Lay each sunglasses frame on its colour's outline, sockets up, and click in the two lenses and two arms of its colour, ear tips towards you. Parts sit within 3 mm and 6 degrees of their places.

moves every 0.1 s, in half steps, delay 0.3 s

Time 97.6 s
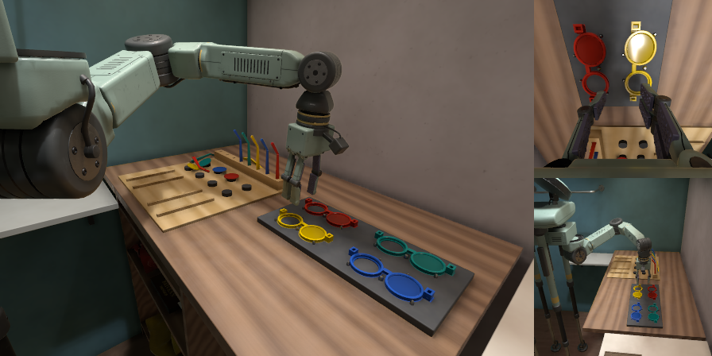C523 R520564389496600507422501437054e436501411

R419494573
R425494578498502499500
R432494584498502499500
R436496587498500499500
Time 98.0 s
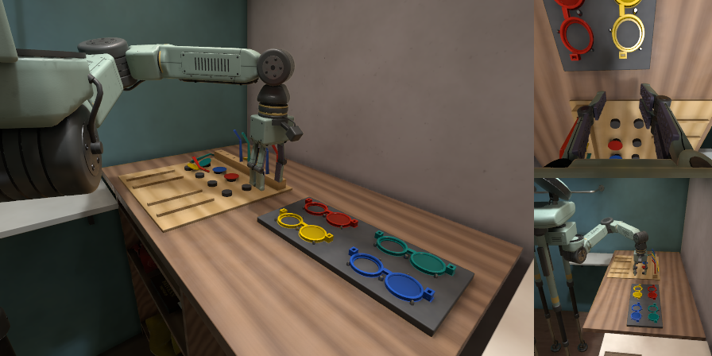C523 R499563405497600504422500437054e408505408

R445496595498500499500
R454498597498502499500
R462504594498502499500
R469514586498500499500
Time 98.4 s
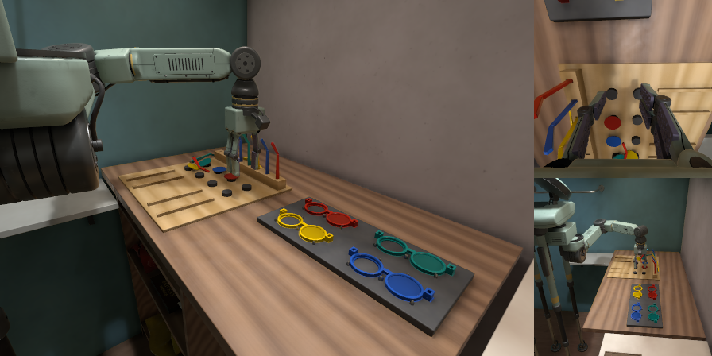C523 R485562424499600502421500438054e397508404

R481526560
R491534532500500500500
R498530512
R500518503
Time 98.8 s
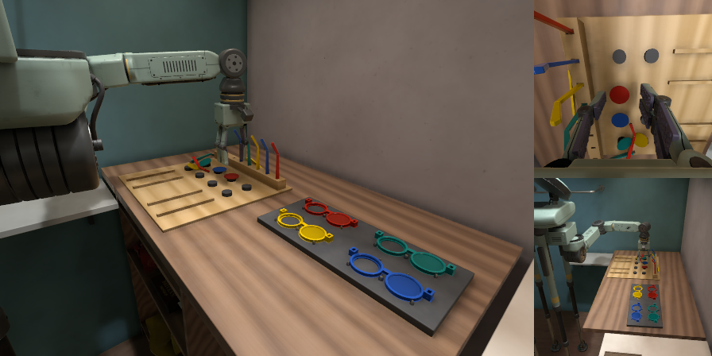C523 R477563442500600500421500439054e396511404

hold
hold
hold
R500506500
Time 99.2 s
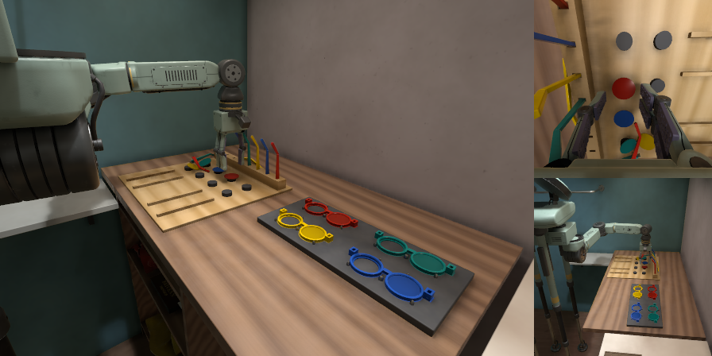C523 R476569445500600500421500439054e396514405

R498512499
R498526499
R500536497
R500534497
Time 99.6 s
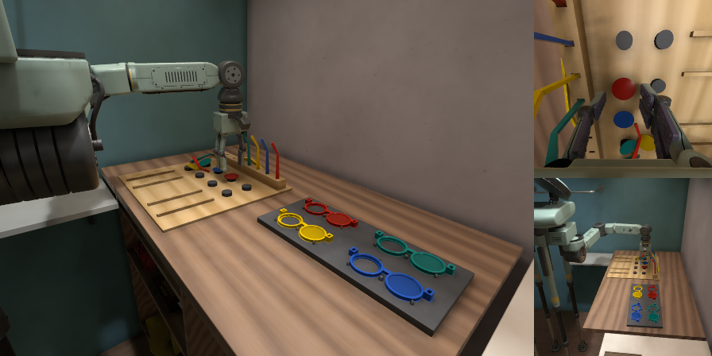C523 R476570445500600500421500439054e396514405

R498520499500500500486
R502508501
hold
hold
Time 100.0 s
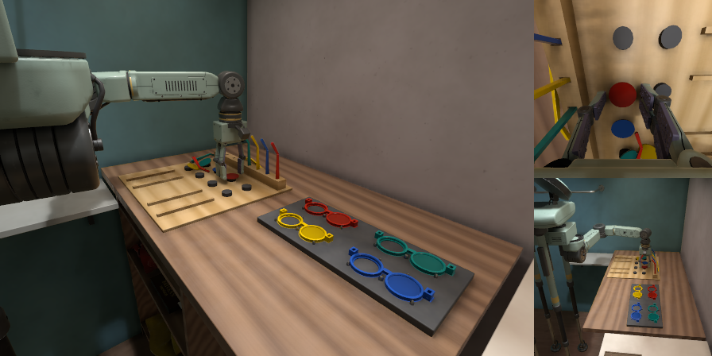C523 R476576445500600500421500439053e395517405

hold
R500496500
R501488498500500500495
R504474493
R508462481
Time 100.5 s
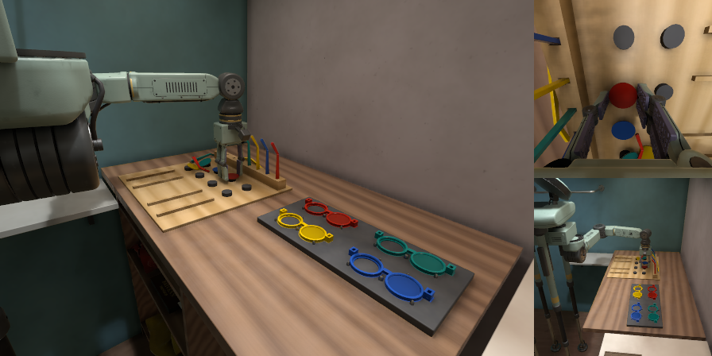C523 R476576445500600500421500439045e395517405

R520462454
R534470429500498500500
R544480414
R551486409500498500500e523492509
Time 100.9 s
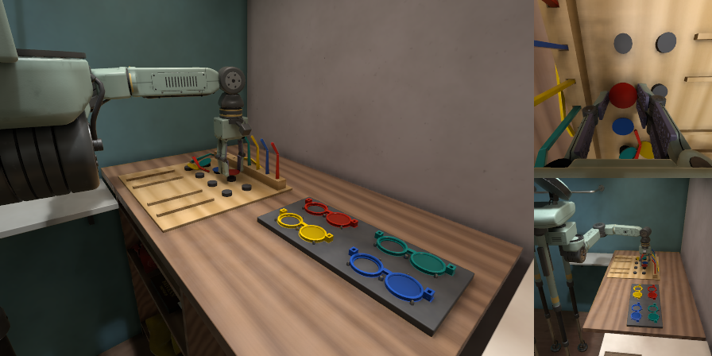C523 R478570442500600500421500439045e395513404

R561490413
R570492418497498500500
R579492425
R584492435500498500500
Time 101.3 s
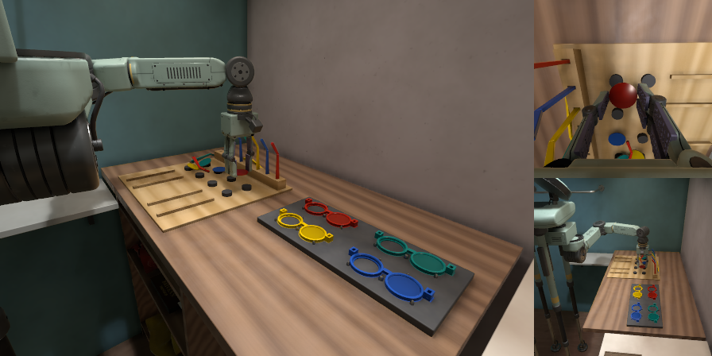C523 R487566423500600501422501438045e400511406

R592492444
R594492451498498499500
R600494456498498499500
R598498465
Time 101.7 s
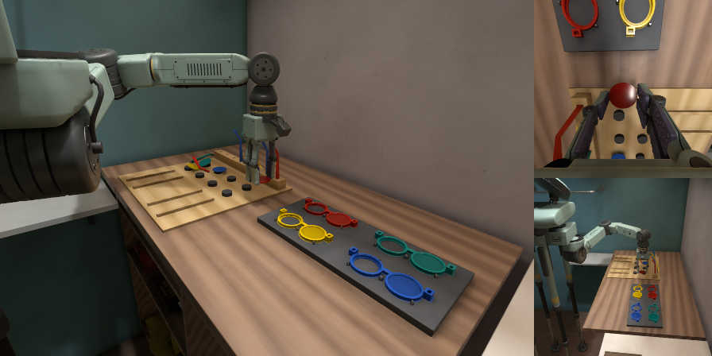C523 R504564408499600501423500437045e417507411

R590508471
R573520476501498498500
R544530485
R518532494
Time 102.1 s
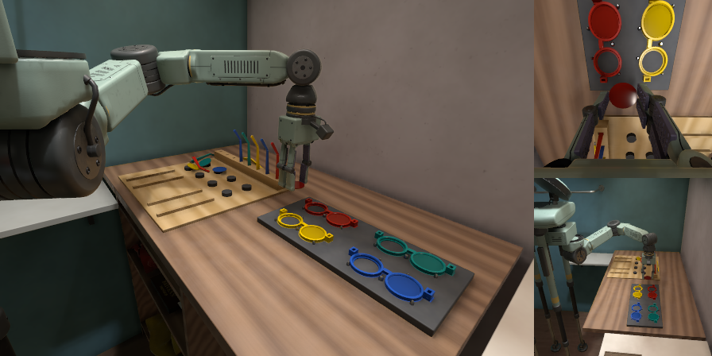C523 R525564400499600500423499436045e438506413

R504524501
R500516500
hold
hold
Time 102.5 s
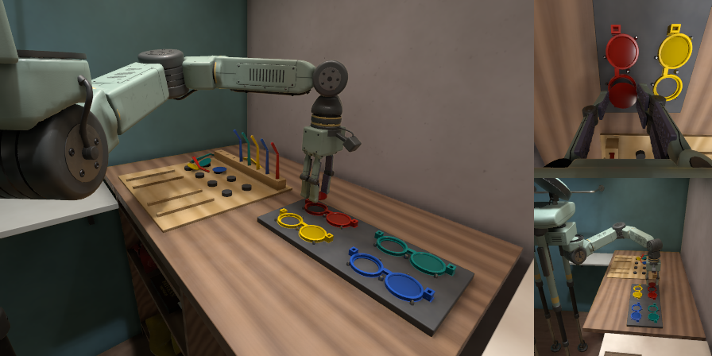C523 R533569397499600500424500435045e444508413

hold
R500502503
R500508503
R500516500
R500522500
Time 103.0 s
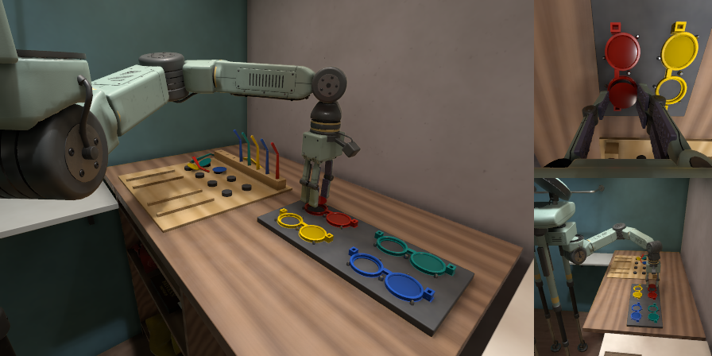C523 R533571397500600500424500435045e444509413

R500518500
R500510500500500500510
R500504500500500500507
hold
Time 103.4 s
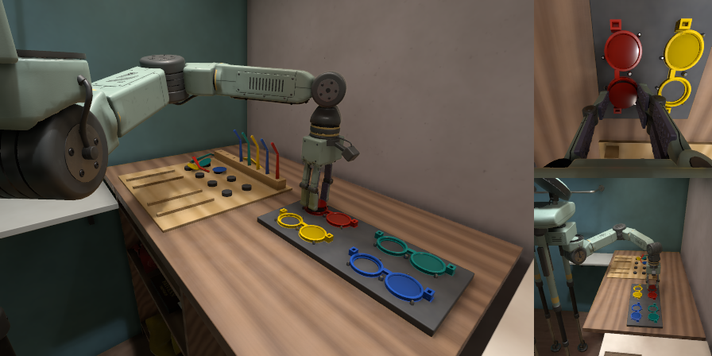C523 R533574397500600500424500435045e444511413

hold
hold
hold
R501500498497500497460
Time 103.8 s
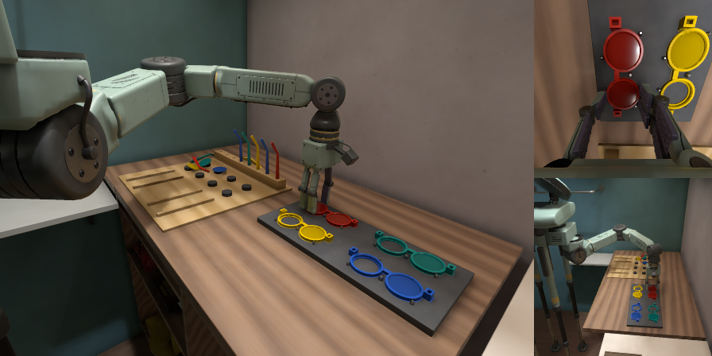C523 R533575397500600500424500435052e444511413

R505500497495500496460
R507498495494500495460
R509498492491500492460
R509498492489500491467
R511498493491500492500
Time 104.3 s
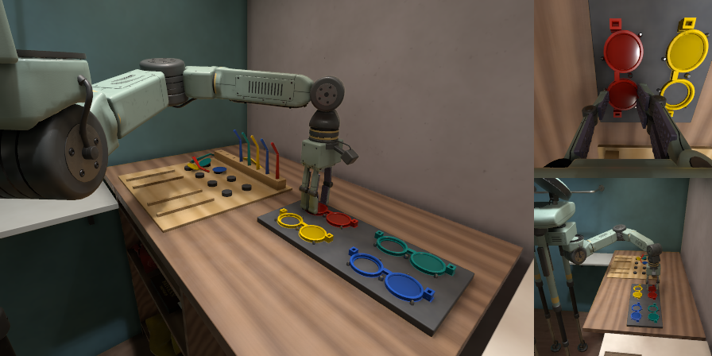C523 R533575397501600499424500435041e444512413

R510498495492500494500
R507500495494500495500
R503500497495500496500
R503500497497500497500
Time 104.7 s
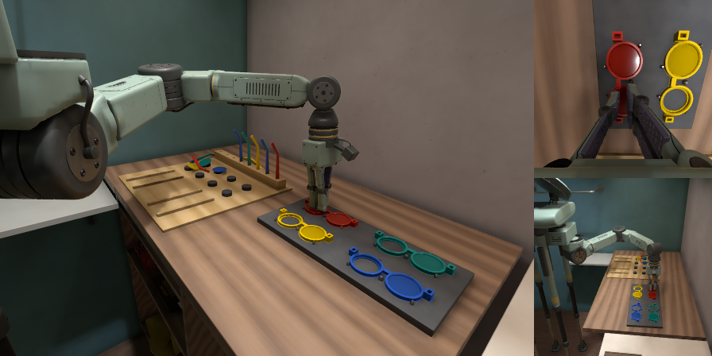C523 R536575395507599492424500435007e442515414

R501504498
R501512498
R500516500498500499500
R501516498
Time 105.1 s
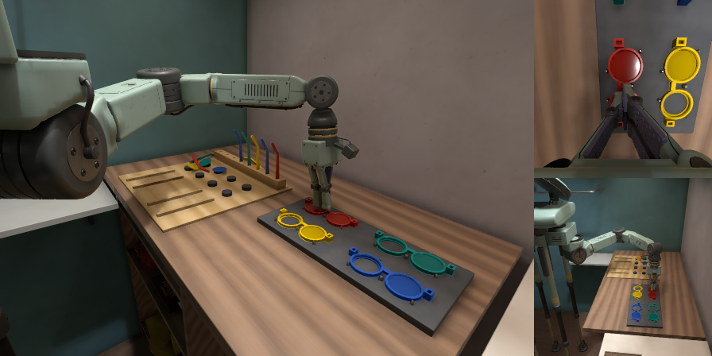C523 R537575394510599488424500435000e441517414

R501526498
R501534498497500500500
R501540498496500499500
R501546498
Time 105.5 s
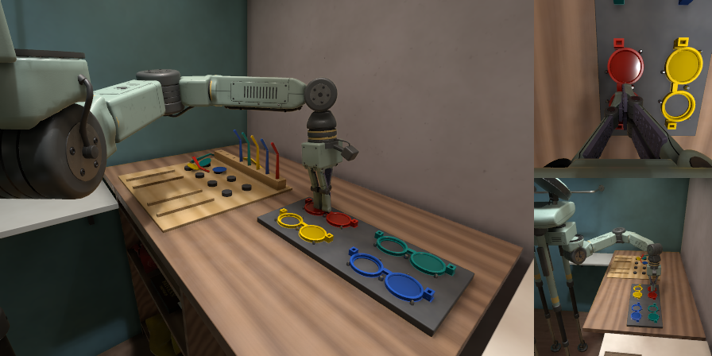C523 R537576394510599488424500435000e441518414

hold
hold
R501542498
R501534498
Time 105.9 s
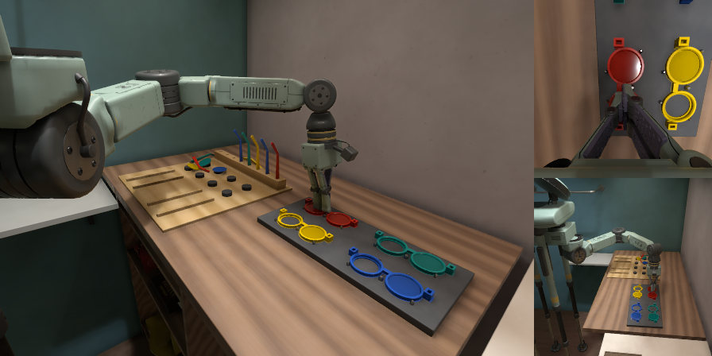C523 R537576394511599488424501435000e441518414

R501518498497500500500
R500500500
R497482503498500499500
R486466507500500497540
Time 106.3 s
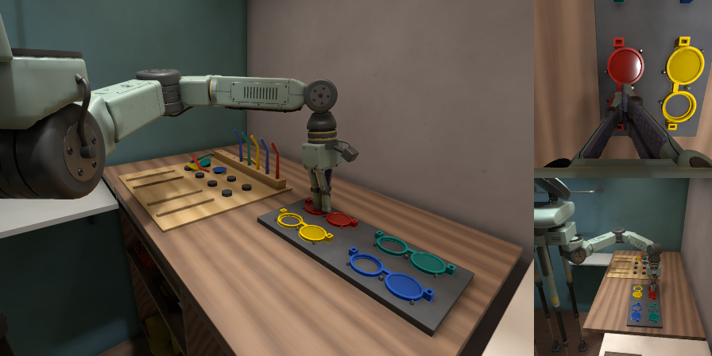C523 R537576394510599489424500435000e442517414

R460458516501500498540
R434462525502502501540
R414474530500502503540
R402484532502502504540
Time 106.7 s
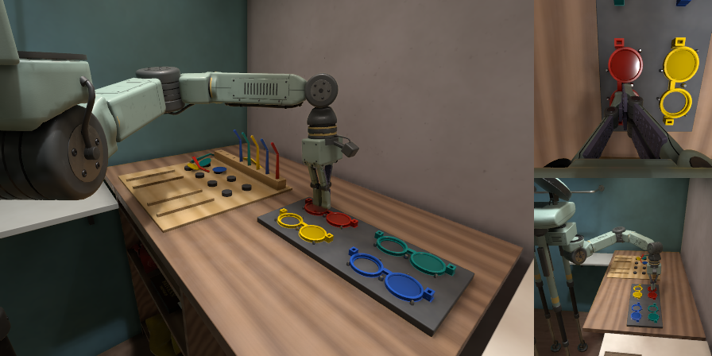C523 R535572395510599489424500435002e437514414

R396490535503500503533
R401494536503500503500
R400494544503502505500
R405494547503502505500
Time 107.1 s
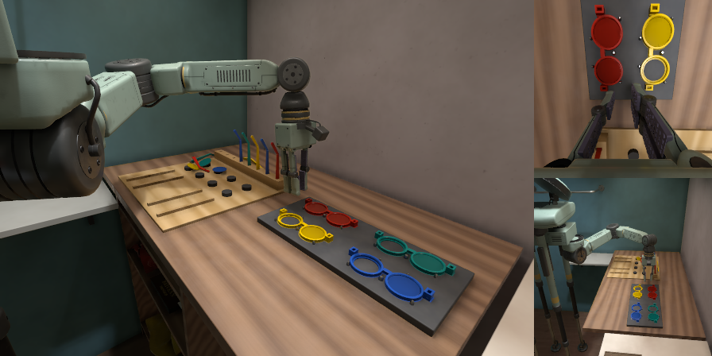C523 R518567401509599490423500436031e423512413

R411494555503502505500
R415494567
R424494574505502504500
R427494583
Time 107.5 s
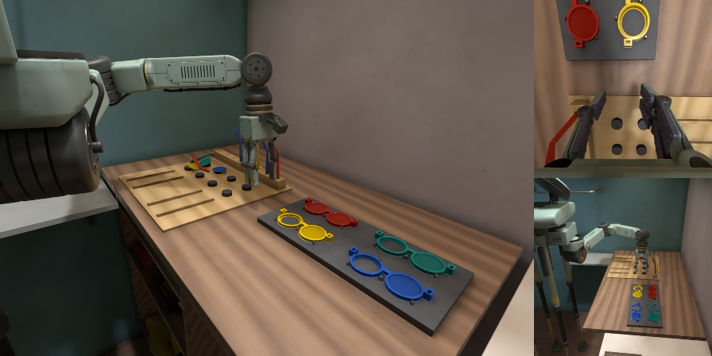C523 R495565412506600493423500436055e400512406

R439492587505502504500
R445492595506502505500
R452494596
R458496598505500504500
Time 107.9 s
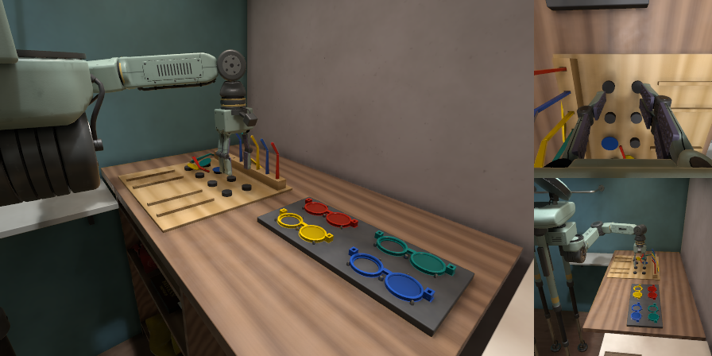C523 R479563428504600495422500437055e391513402

R462504594505500504500
R468514583505502504500
R481526557505502504500
R491532532
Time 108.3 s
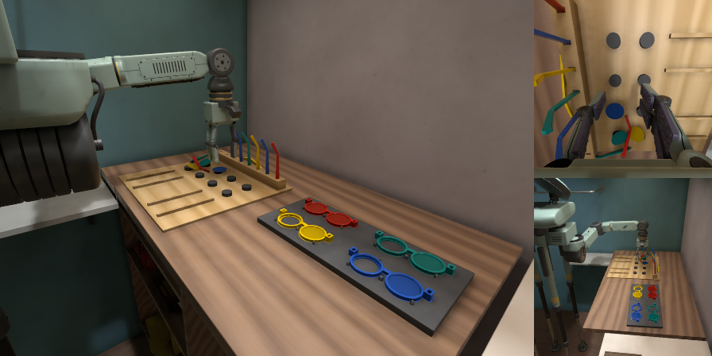C523 R469562448502600498421500438055e392512403

R497528513
R500518503
hold
hold
